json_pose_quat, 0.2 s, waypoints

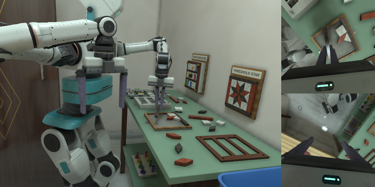R 300 -331 181, 0 0 -100, 63 78 0, 128. L 416 71 75, 0 0 -100, 100 10 0, 14. Base. Camera 593 -890 392, -27 93 -25, 95 30 6
{"right": {"position": [0.300, -0.331, 0.181], "rotation": [0.001, 0.333, 0.943, -0.001], "gripper": 0.128}, "left": {"position": [0.416, 0.071, 0.075], "rotation": [0.001, -0.672, -0.741, 0.001], "gripper": 0.014}, "base": [0.000, 0.000, 0.000]}

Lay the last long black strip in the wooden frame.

{"right": {"position": [0.300, -0.330, 0.181]}, "left": {"position": [0.419, 0.055, 0.056], "rotation": [-0.003, -0.622, -0.783, -0.001], "gripper": 0.000}}
